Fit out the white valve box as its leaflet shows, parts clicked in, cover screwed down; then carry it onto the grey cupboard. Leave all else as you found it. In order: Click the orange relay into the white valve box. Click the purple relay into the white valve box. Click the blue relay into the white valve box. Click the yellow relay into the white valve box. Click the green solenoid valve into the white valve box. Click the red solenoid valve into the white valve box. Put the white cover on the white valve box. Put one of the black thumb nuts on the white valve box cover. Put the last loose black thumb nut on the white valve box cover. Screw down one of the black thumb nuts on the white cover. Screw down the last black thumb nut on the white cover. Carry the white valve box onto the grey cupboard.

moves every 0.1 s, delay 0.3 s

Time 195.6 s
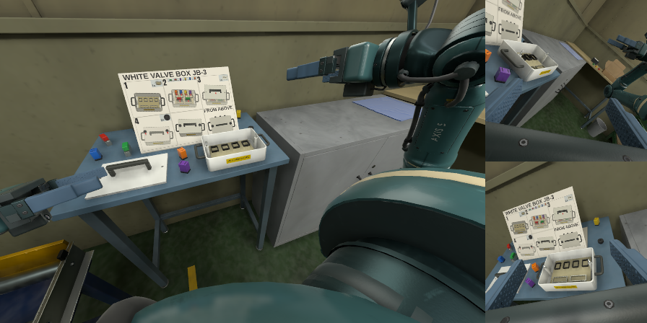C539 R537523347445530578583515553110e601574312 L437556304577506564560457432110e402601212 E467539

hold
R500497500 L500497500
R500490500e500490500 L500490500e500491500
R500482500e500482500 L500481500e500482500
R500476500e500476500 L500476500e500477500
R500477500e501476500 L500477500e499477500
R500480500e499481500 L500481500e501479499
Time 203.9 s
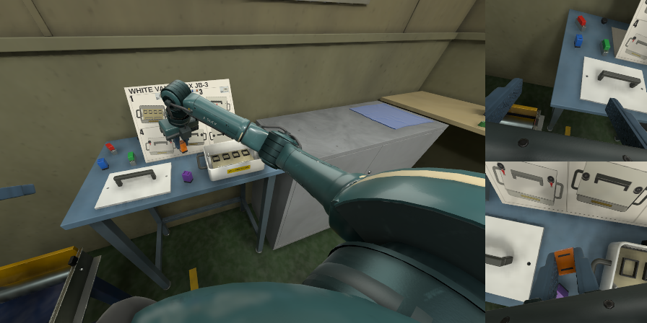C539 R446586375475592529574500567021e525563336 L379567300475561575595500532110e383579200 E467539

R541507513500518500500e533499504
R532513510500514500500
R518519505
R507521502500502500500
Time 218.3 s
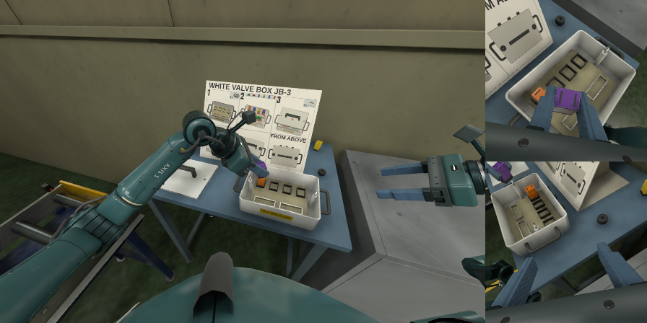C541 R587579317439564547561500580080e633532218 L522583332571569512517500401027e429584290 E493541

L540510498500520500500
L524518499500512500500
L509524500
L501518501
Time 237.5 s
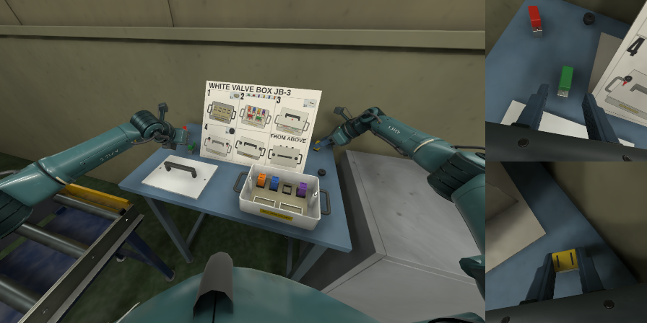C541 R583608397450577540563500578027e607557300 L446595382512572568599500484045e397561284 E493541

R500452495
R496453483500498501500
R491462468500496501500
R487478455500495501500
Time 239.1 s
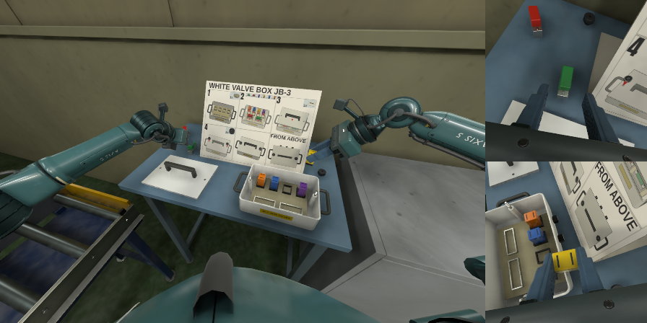C541 R548583342440576523537501593027e630547273 L446595382512572568599500484045e397561284 E493541

R490524494500498501500
R498517499
hold
R501501500
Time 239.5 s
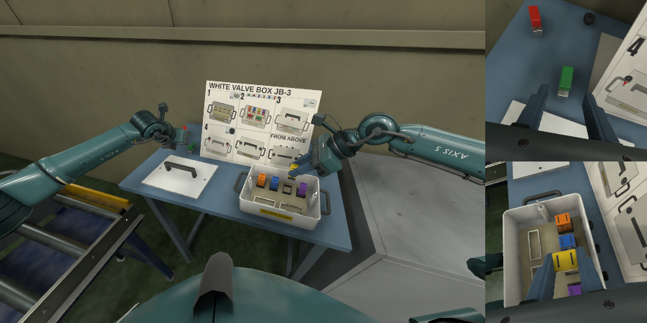C541 R538589335438576519530501595027e628548276 L446595382512572568599500484045e397561284 E493541

hold
R500500500
hold
hold
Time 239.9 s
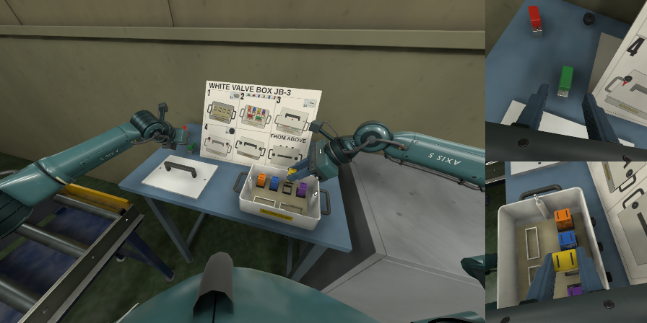C541 R537592335438576519530501596027e628549275 L446595382512572568599500484045e397561284 E493541

hold
R500509502500500499500
R500519503
R500523502
R500521500
R500516499
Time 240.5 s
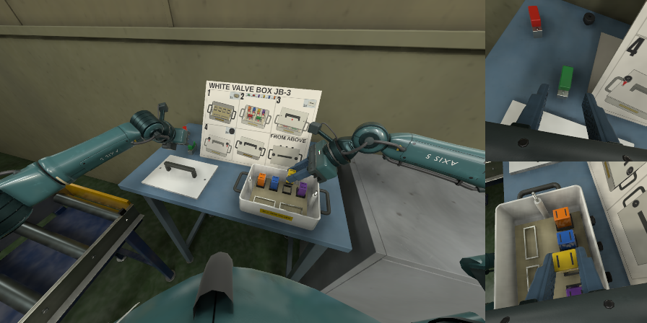C541 R537594336438576519530501596027e628549276 L446595382512572568599500484045e397561284 E493541

R500512500
R500510500
R499512500
R499515500
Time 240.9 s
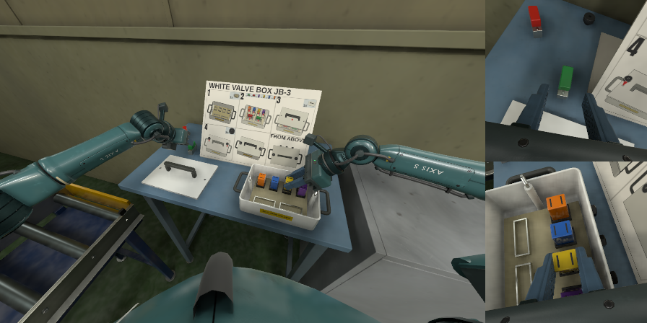C541 R537602336438577519530501595027e628552276 L446595382512572568599500484045e397561284 E493541

R499517500
R500514500
hold
hold
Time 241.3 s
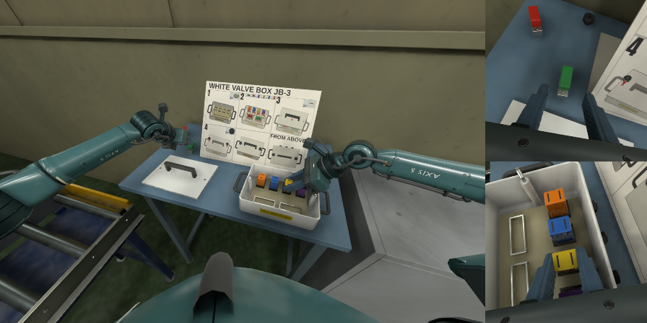C541 R537605336438576519530500595027e627553277 L446595383512572569599500484045e397562284 E493541

R500506500 L501508508500500500496
R499500500 L502516515499500501492
R499498500 L503522519499499501500
R499498500500500499514 L504521520
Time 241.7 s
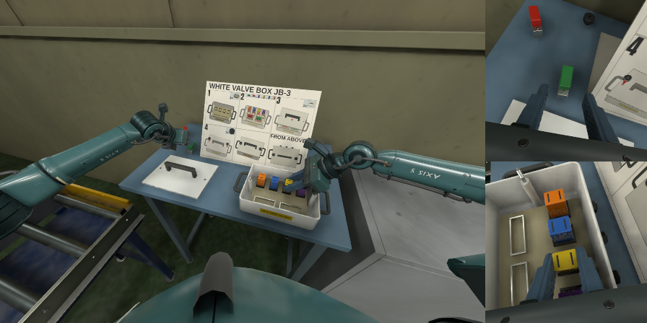C541 R537605336437575520530500595027e628553277 L446595383512572569599500484045e397562284 E493541

R500498500500500500509 L503520518
L502516515
R500501500 L502511510
R500499500 L501506506500500500472
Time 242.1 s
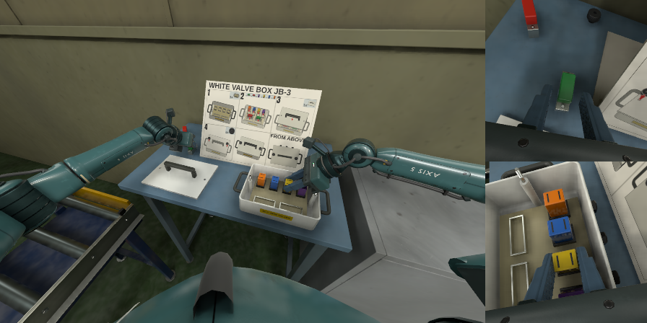C541 R537604336439577519530500595034e627553277 L448603390511572568599500484037e403564287 E493541

R500491500 L500503503
R500479500
R500467500
R503460499500500500506
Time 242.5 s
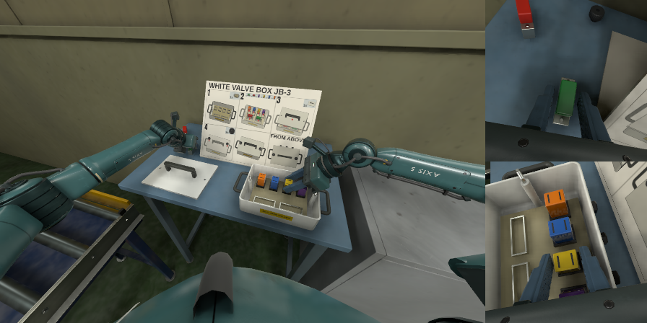C541 R537604336438577519530501595036e627553277 L448608394511573568599500484027e408566290 E493541

R514462495500503501500
R527469489501505502513
R538480485502507504500
R543489483502509504509
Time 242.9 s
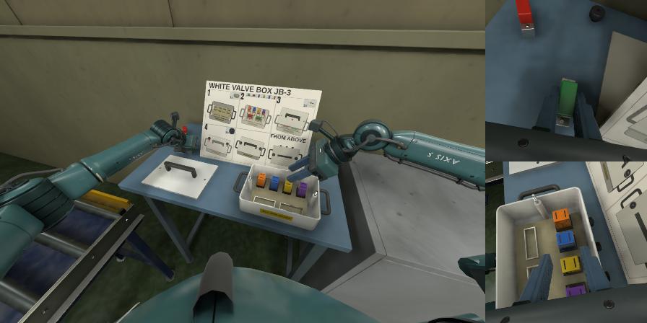C541 R538589335438576519530500595042e628550276 L448608394511572568599500484019e408566290 E493541

R545494483502509504500
R546495483502509504509e507486443
R546495483502509504500
R546495482502509504508
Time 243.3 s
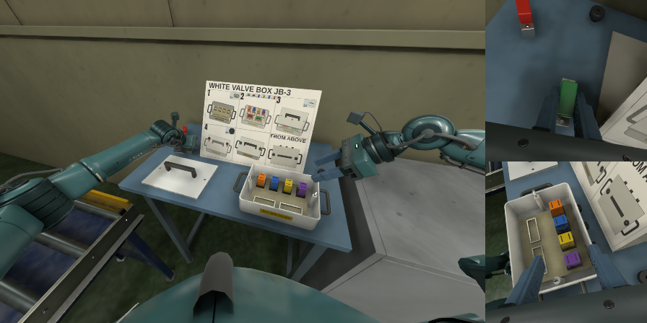C541 R554582329438573528541500591059e635543258 L448608394511572568599500484019e408566290 E493541

R545495483502509504500
R543495484502509504504
R537496487502507503500
R528497490501505502500e493502476
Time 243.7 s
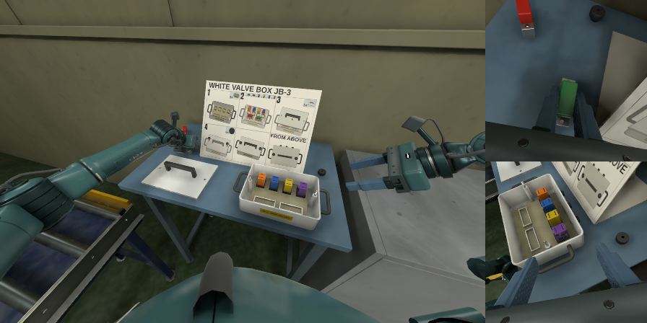C541 R574579322438568539553500585076e636537234 L448608394511572568599500484019e408566290 E493541

R515499494e497504486
R505500498500501500500
R501500500
hold
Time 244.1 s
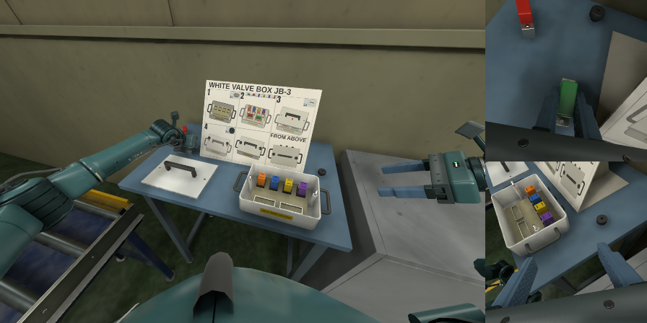C541 R588577317439564547561500579080e633535218 L448607394511572568599500484019e408565290 E493541

hold
hold
L500488500
L500475500
